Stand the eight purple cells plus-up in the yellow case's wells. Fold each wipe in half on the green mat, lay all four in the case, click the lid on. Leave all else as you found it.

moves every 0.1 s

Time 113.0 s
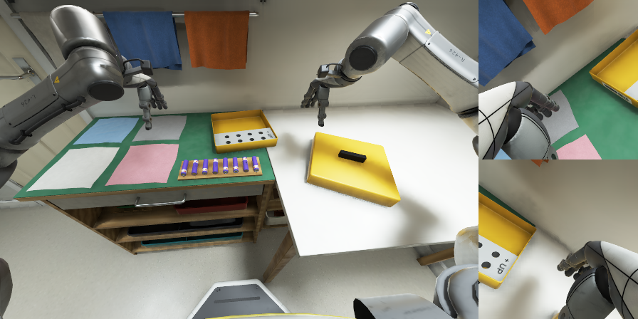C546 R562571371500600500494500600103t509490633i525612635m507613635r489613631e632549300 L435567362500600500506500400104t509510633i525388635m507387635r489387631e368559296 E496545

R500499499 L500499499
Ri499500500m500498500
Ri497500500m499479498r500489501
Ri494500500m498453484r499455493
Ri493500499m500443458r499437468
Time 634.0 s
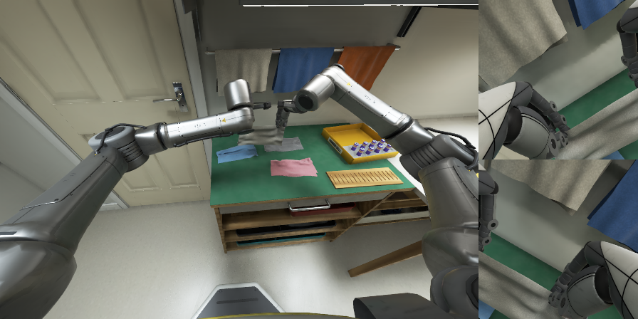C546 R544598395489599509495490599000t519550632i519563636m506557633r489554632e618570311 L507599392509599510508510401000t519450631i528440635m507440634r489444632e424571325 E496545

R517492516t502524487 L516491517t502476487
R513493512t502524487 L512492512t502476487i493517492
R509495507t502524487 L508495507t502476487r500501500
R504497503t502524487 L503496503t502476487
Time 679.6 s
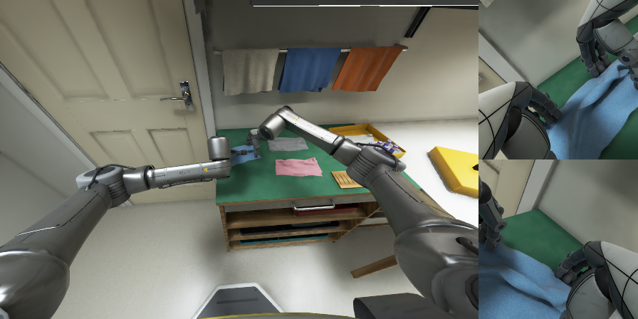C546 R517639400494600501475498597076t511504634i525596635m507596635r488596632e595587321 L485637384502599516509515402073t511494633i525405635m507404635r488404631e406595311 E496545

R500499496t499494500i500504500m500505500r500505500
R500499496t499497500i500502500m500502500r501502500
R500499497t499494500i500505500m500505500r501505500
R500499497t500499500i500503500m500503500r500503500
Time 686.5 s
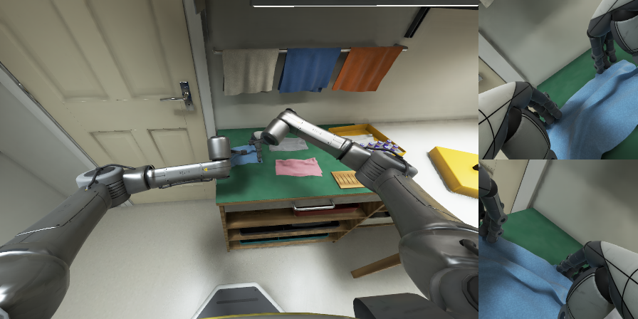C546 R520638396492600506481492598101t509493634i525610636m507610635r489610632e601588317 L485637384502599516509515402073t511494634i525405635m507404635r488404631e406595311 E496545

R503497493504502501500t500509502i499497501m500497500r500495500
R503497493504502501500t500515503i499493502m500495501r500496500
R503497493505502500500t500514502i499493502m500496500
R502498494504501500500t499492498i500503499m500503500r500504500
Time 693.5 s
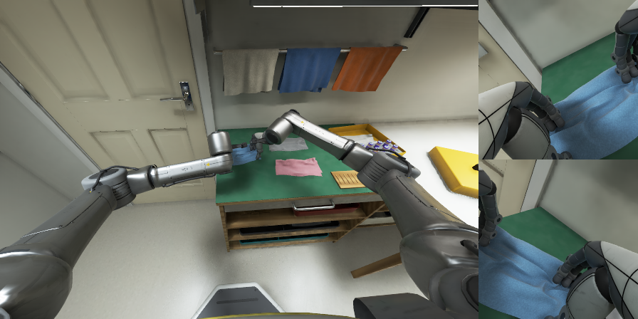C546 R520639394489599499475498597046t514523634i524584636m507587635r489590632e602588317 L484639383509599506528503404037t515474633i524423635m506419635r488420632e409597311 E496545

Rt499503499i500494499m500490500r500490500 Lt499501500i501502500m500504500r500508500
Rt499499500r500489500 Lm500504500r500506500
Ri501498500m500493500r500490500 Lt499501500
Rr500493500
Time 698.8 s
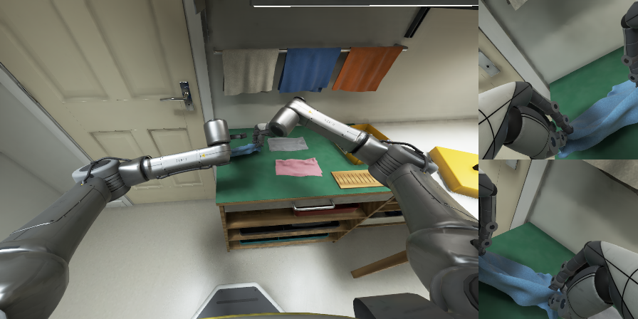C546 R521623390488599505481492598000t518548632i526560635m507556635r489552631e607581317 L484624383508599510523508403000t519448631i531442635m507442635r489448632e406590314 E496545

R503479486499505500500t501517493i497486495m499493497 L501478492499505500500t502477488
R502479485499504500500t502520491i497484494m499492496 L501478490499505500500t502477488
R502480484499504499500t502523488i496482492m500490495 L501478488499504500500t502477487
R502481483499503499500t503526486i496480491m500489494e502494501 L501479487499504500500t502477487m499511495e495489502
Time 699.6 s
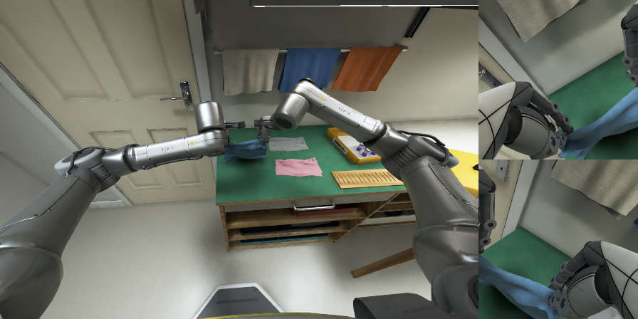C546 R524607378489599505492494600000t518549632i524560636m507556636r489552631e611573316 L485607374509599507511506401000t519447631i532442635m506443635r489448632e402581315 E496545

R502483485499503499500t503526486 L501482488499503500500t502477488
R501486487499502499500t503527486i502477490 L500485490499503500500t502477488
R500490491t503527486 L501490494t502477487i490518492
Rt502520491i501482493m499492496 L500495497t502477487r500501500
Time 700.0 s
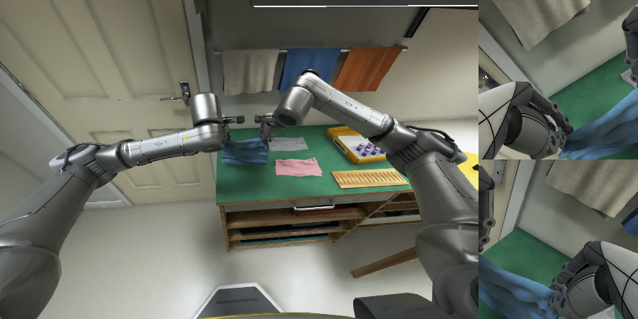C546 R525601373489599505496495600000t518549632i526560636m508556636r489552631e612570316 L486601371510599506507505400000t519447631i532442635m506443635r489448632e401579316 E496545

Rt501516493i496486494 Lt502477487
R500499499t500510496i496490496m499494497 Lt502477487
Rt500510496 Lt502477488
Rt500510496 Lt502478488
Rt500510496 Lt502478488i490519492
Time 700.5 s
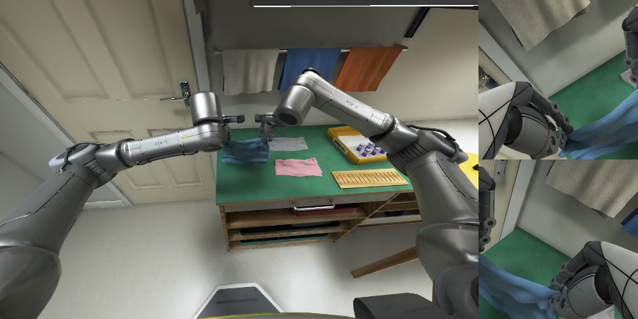C546 R525601373489599504496495600000t518548632i526560636m507556636r489552631e612569316 L486601371510599506507505400000t519446631i532442635m506443635r489449632e401578316 E496545

Rt500510496 Lt502478488
Rt500510496 Lt502478488
Rt500510496 Lt502478488m500510495
Rt500510496 Lt502478488
Rt500510496 Lt502478488
Rt500510496 Lt502477488
Rt500510496 Lt502477488
Rt500510496 Lt502477488
Rt500510496 Lt502478488m500511495
Rt500510496 Lt502478487
Rt500510496 Lt502478487
Rt500510496 Lt502477487
Rt500510496 Lt502477487
Rt500510496 Lt502477487
Rt500510496 Lt502477487
Rt500510496 Lt502477487
Rt500510496 Lt502477487
Rt500510496 Lt502477487
Rt500510496 Lt502477487
Rt500510496 Lt502477487
Rt500510496 Lt502477487
Rt500510496 Lt502477487
Rt500510496 Lt502477487
Rt500510496 Lt502477487
Rt500510496 Lt502477487
Rt500510496 Lt502477487
Rt500510496 Lt502477487
Rt500510496 Lt502477487
Rt500510496 Lt502477487
Rt500510496 Lt502477487
Rt500510496 Lt502477487
Rt500510496 Lt502477487
Rt500510496 Lt502477487
Rt500510496 Lt502477487
Rt500510496 Lt502477487
Rt500510496 Lt502477487
Rt500510496 Lt502477487
Rt500510496 Lt502477487
Rt500510496 Lt502477487
Rt500510496 Lt502477487
Rt500510496 Lt502477487
Rt500510496 Lt502477487
Rt500510496 Lt502477487
Rt500510496 Lt502477487
Rt500510496 Lt502477487
Rt500510496 Lt502477487
Rt500510496 Lt502477487
Rt500510496 Lt502477487
R499501500t500510496 L500501499t502477487
R499506501t500510496 L500506501t502477487
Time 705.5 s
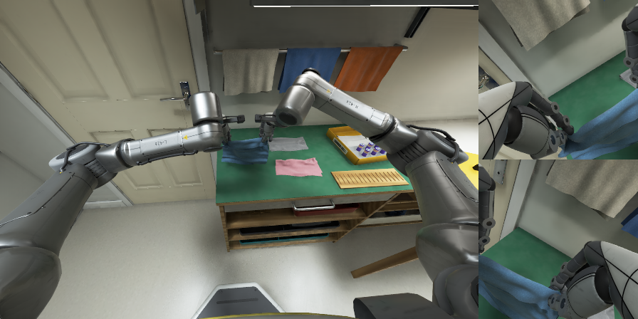C546 R525601373489599504496495600000t518548632i526560636m507556636r489552631e612570316 L486601371510599506507505400000t519446631i532442636m506444636r489449632e401579316 E496545

R499511503t500510496 L499511503t502477487
R499513505t500510496 L499513506t502477487
R499513508t500510496 L499514509t502477487
R499512512t500510496 L498513513t502477487
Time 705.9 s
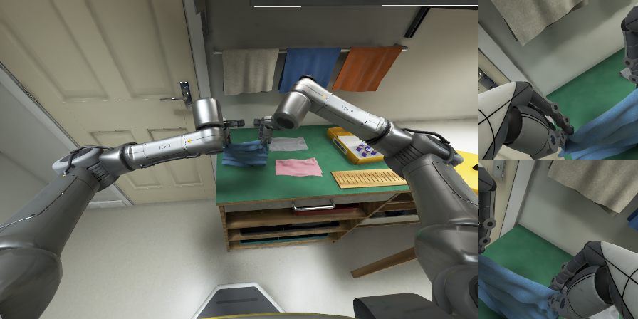C546 R524606375490599504496495600000t518548632i526560636m507556636r489552631e612572316 L486607373510599505507505400000t519446631i532442636m506444636r489449632e402581315 E496545

R499511516t500510496 L498510516t502477487
R499508519t500510496 L498507518t502477487e503499502
R498505520t501511496i497489496 L499506519t502477487e504497503
R498505520t501512496i497488496 L499505520t502477487
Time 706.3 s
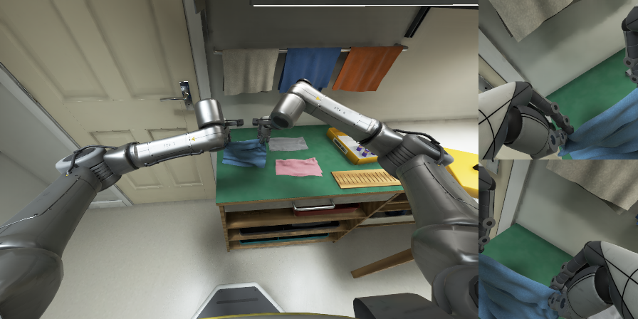C546 R524610383490599504496496600000t518548632i525560636m507556636r489552631e609574318 L485611381510599505507504400000t519446631i532442636m506444636r489449632e403581316 E496545

R499506520t501513495i497487495m499493497 L499506520t502477487
R499508519t501517493i497485494m499492496 L498508519t502477487
R498510518t502520491i497483493m499491496e489509504 L498510518t502477487
R498511517t502523489i497482492m499490495e489511503 L498511517t502477487
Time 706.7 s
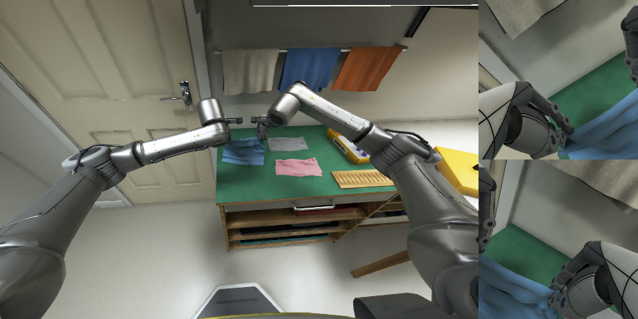C546 R523614392490599504495496600000t518548633i525560636m506556636r489552631e605575319 L485614390510599505507504400000t519446631i532442636m506444636r489449632e406582316 E496545

R499512517t502520491i497483493m500491495 L498511517t502477487
R499512517t502523489i496482492m500490495 L499511517t502477487
R499512516t502520491i496484493m500491495 L499512516t502477487
R498512515t502523489i495482492m499490495 L499513515t502477487
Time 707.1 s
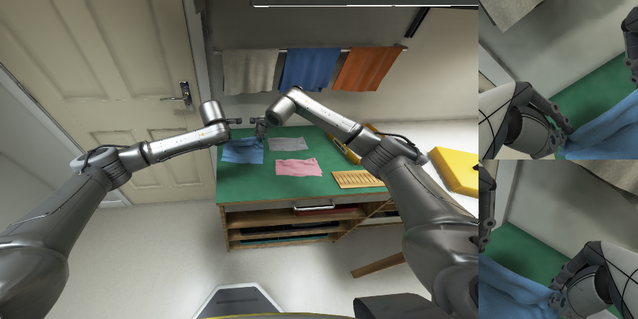C546 R523620399490599504495496600000t518548633i526559636m507555636r489552631e601578321 L485620397510599505507504400000t519446631i532442636m506444636r489449632e409583317 E496545

R499513514t503526487i495480491m499489494 L498513514t502477487
R499513513t502523489i497481492m499490495 L498513513t502477487
R499514512t503526486i500478490m499489494 L498514512t502477487
R499514512t502523489i500480492m499490495 L499514512t502477487
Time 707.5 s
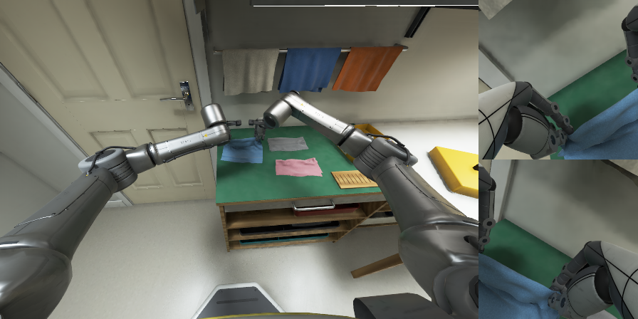C546 R523626405490599504496496600000t518548633i525560636m507555636r489552631e597580322 L484626403510599505507504400000t519446631i532442636m506444636r489449632e412585317 E496545

R499513512t502518492i497484494m499492496 L499513512t502477487
R499512511t501517493i498485494 L499512512t502477487
R499510510t502518493 L499510510t502477487
R498508509t501511496i499488496m499494497 L499508509t502477487
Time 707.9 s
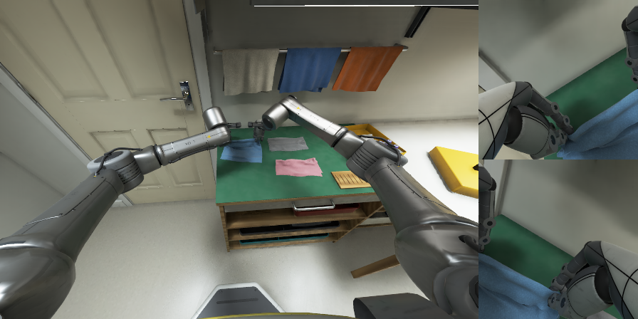C546 R523631410489599504495496600000t518548633i525560636m507555636r489552631e594582323 L484631409510599505507504400000t519446631i532442636m506444636r489449632e416587318 E496545

R499505508t501511496 L499506507t502477487
R500502504t501512496 Lt502477487
Rt501512495i497488495 Lt502477487
Rt501512495 Lt502477487
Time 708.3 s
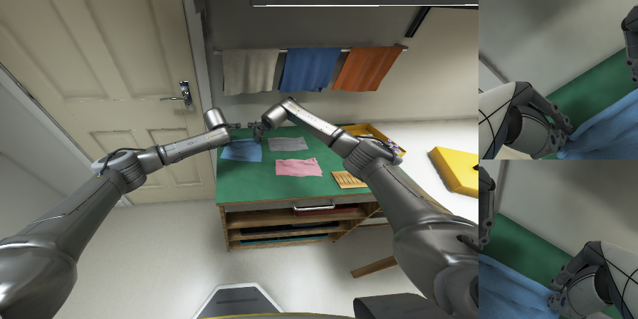C546 R523633413489599504495495600000t518547633i526559637m506555636r489552631e592582323 L484633411510599505507505400000t519446631i532442636m506444636r489449632e417587318 E496545

Rt501512495m500493496 L499499499t502477487
R499499499t501512496m500493497 Lt502477487e502497502
Rt501512496 Lt502477487
Rt501512496 L500498499t502477487
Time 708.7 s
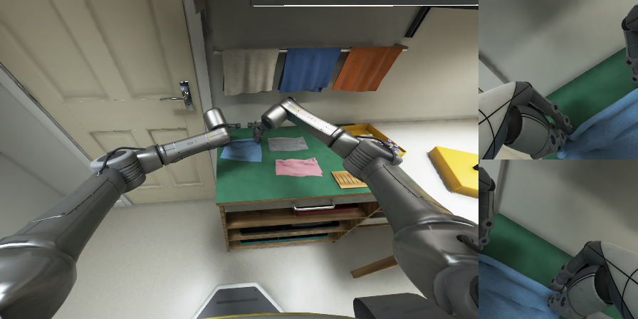C546 R522633413489599504496495600000t518547633i526560636m506555637r489552631e592583323 L484633411510599506507505400000t519446631i532442636m506444636r489449632e417586318 E496545

R500499498500501500500t501512495 Lt502477487
R500501498500502500500t501512495 L499500500500502500500t502477487
R500503499500504500500t501512495 L499503502500504500500t502477487
R500505499500505500500t501512495 L498505504500505500500t502477487
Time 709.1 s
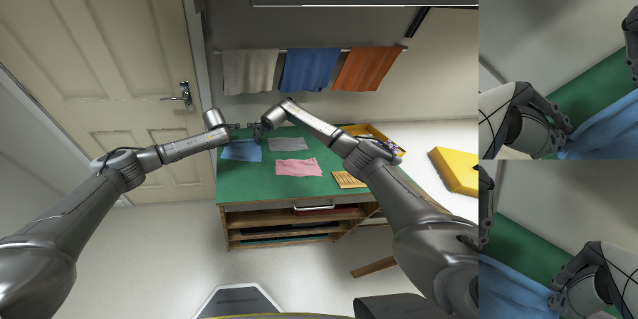C546 R523634413489599504499495600000t518547633i526559636m506555637r489552631e591583323 L484634411510599505505505400000t519446631i532442636m506444636r489449632e417586318 E496545

R500505499499505500500t501512495 L498506503500505500500t502477487
R500505499499504500500t501512495 L498505502500504500500t502477487
R500504499500504500500t501512495 L498504501500504500500t502477487
R500504498500503500500t501513496 L499503501500503500500t502477487
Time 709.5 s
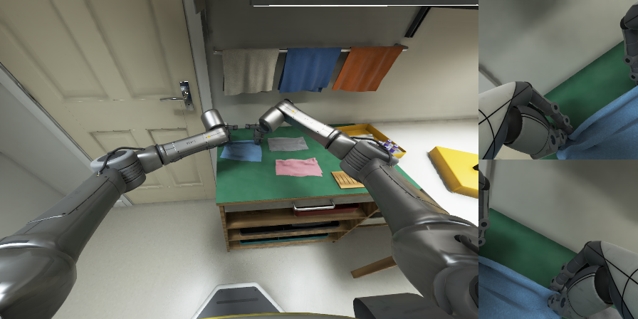C546 R523637413489599504505496600000t518547633i526559636m506555636r489552631e590584323 L483637413510599504498504400000t519446631i532442636m506444636r489449632e417586318 E496545

R499503498500503500500t501513496 L499504501499503500500t502477487
R500503499500503499500t501513495 L499504501499503499500t502477487
R500503499500503500500t501512495 L499504501500503499500t502477487
R499503498t501509496i498490496m500495497r500501500 L499504499500502500500t501482490i490516493m500508495r500498500
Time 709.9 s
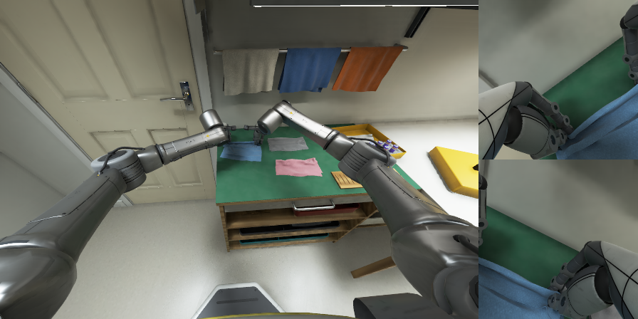C546 R523638413490599505509496600000t518547633i526560636m506555637r489552631e589584324 L483638414511599503494503400000t519446631i532442636m506444636r489449632e417587319 E496545

R499502496t500504499i498493498m500498498r500503500 L500502497t500494497i491510496m500504497r500496500
R499502496t499495501i499500499m500504499r500508500 L500501496t498510503i494501499m501497500r500492500
R500502496m500502499r500505500 L500501496t498512503i496500499m501499500r500495500
R499501496t499493501i499501499m500505499r500506500 L499501496t497516504i496502498m501495500r500494500
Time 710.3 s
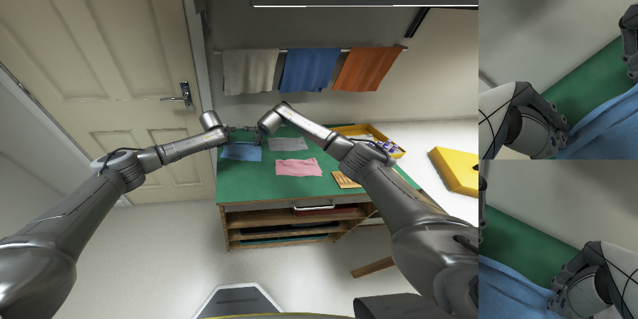C546 R522639412489599505510496599000t517544634i525559635m506558635r489558631e590585324 L483639413511599503493504400000t518451632i527438636m506442635r489442632e417587318 E496545

R499500496t499496501i500501500m500503500r500502500 L500501496i496503498m501497500r500498500
R499500496t499493500i500503500m500506500r500504500 L500501495t498511501i498498499m501494500r500496500
R500500496t499494500i500501500m500501500r500501500 L500501495i500499500r500498500
R500500496t498491500i500504500m500503500r500504500e497506499 L499501496t498512501i501495501m500493501r500495500
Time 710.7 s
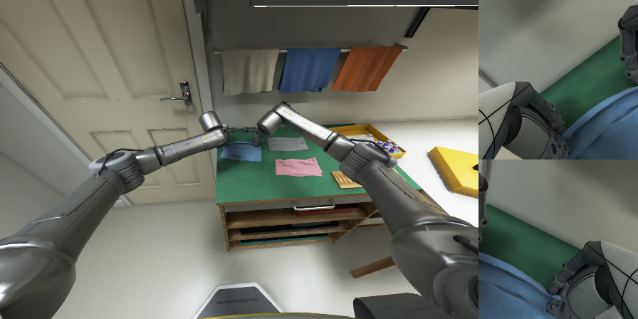C546 R522639411489599504510497599006t517539634i525561635m506563635r489562631e590585323 L483639412511599503493504400008t517462634i524439635m507437635r488438632e416587318 E496545

R499500496i500502500r500502500e497505499 L499501496t498510501m499494501r500497500
R499500496t498490500i500505500m500505500r500505500 L499501495t498512501i500494501m499492501r500494500
R499500496t499492501i500503500r500503500 L499501495t498509501i500497500r500497500
R499500496t498490501i500505500m500507500r500506500 L498501496t498511500i500495500m500497500r500495500
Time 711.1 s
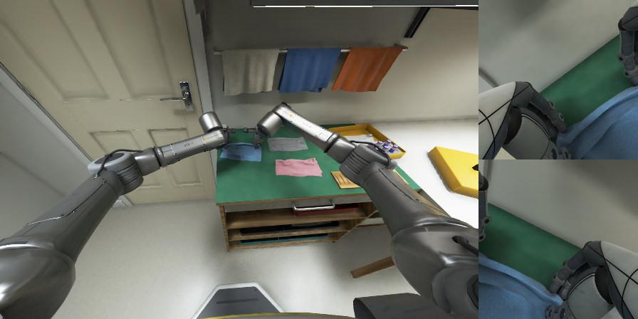C546 R522639410489599504510497599017t516533633i525566635m506567635r489566631e591586323 L483639411511599503493504400023t515470634i525433636m506429636r488432631e415588318 E496545

R499500496m500504500r500504500 L498501496t499508501i500498500m500501500r500498500
R499500496t498489500i500506500m500505500r500506500 L498501496t498510500i500495500m500499500r500495500
R500500496t498491501i500503500m500501500r500503500 L499501495t499507500i500497500m500499500r500497500
R500500496t498489500i500505500m500504500r500505500 Lt498510500i500494500m500495500r500494500
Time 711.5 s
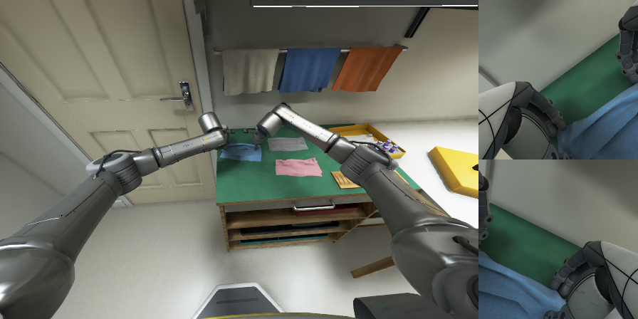C546 R522639408489599504510497599030t515526634i525572635m506573635r489573631e591586322 L483639410511599503493503400032t514476634i525428636m506428636r488428632e414588317 E496545

R500500496r500503500 L499501496t499506500i500497500m500497500r500497500
R499500496501500499500t498489500i500506500m500506500r500506500 L499501495t499508500i500495500m500495500r500495500
R499500496t499492500i500504500m500503500r500503500 L499501495501500500500t499506500i500498500m500497500r500498500
R499500496t498491500i500506500m500505500r500505500 L499501496t499508500i500495500m500495500r500495500
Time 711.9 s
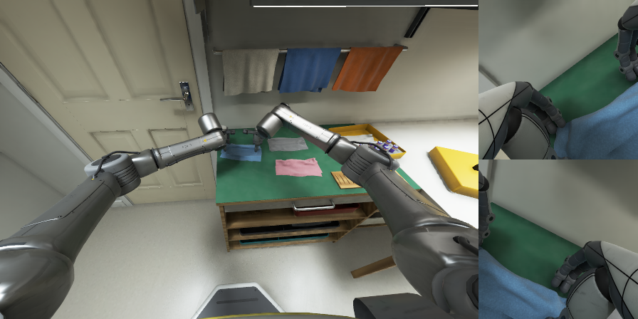C546 R522639407490599505510496599044t513518633i525578635m506578635r489578631e592586322 L483639409511599503493504400042t513481634i525423636m506423636r488422632e413589317 E496545

R500500496i500503500 L499501496t499506500i500497500m500498500r500498500
R500500496t499492500i500506500m500506500r500506500 L500501496t499508500i500495500m500495500r500495500
R500500496t499495500i500503500m500503500r500503500 L500501495t499506500i500498500m500498500r500498500
R499500496t499493500i500505500m500505500r500505500 L499501495t499508500i500496500m500494500r500495500
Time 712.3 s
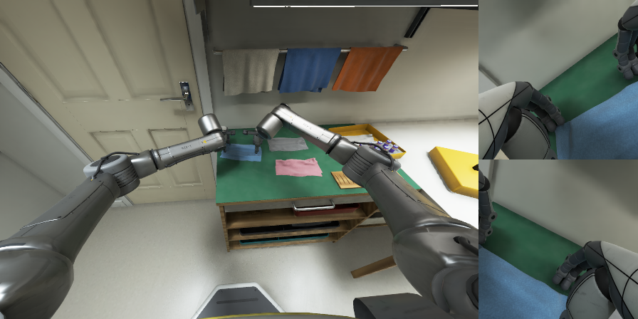C546 R522639406490599505510496599055t512512633i525583635m506584635r489584631e592587322 L483639407511599503493504400050t513485633i525418636m506418635r488418632e412589316 E496545

R499500496i500504500m500504500r500505500 L498501496t498510500i500494500m500493500r500494500
Rr500504500 L498500497m500495500
Rt500498501
Rt500499501 L499501498t499503500
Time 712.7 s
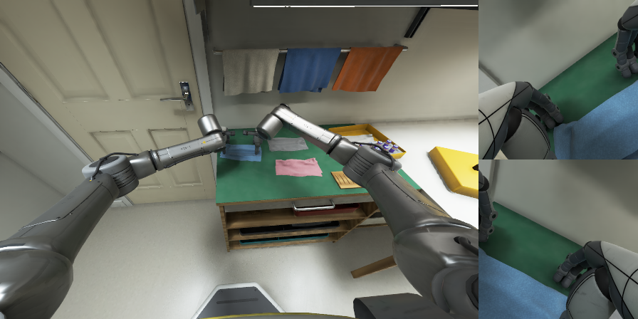C546 R522639405490599505510496599062t512509634i525587635m506587635r489588631e593587322 L483639407511599503493504400063t512492634i525412636m506412636r488412632e412589316 E496545

Rt500500501 Lt500497501i500502500m500501500r500501500
Rt500498500 Lt501488500i500506499m500503499r500505500
R500500498501500500500t500504500i500497500m500499500r500497500 Lt501481499i500509499m500505499r500506500
R500500496502500500500t500502500i500502500m500502500r500502500 L500501499501500500500t501482498
